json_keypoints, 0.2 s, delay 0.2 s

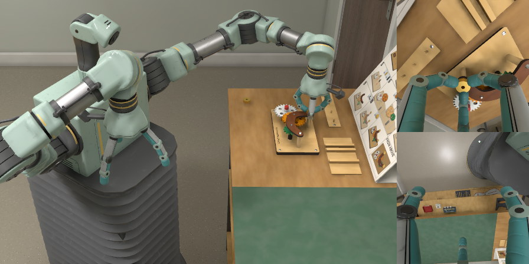R 334 -189 311, 0 0 -100, 0 100 0, 142, tips 0 -82 147, 71 41 147, -71 41 147. L 454 512 64, 0 0 -100, 41 -91 0, 18, tips 0 17 131, 13 -9 131, -16 -8 132. Base. Camera 1038 -871 1163, -47 62 -63, 81 59 -1
{"right": {"points": [334.1, -188.7, 431.1, 333.7, -269.8, 311.1, 333.7, -107.7, 311.1], "thumb": [0.0, -81.8, 146.7], "index": [70.7, 40.8, 146.7], "middle": [-70.7, 40.8, 146.7]}, "left": {"points": [454.4, 512.3, 183.9, 461.7, 495.2, 63.8, 446.2, 529.3, 63.9], "thumb": [0.0, 16.7, 131.3], "index": [12.7, -9.4, 131.3], "middle": [-16.0, -7.6, 132.0]}, "base": [0.0, 0.0, 0.000]}

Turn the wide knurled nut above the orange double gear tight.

{"right": {"points": [332.9, -189.0, 431.4, 332.7, -270.0, 311.3, 332.7, -107.9, 311.4]}, "left": {"points": [452.5, 511.7, 184.4, 446.1, 502.0, 64.5, 458.7, 520.4, 64.4], "thumb": [0.0, 5.7, 124.3], "index": [-1.6, 0.6, 120.2], "middle": [4.3, -1.1, 118.0]}, "base": [0.1, 0.0, 0.000]}
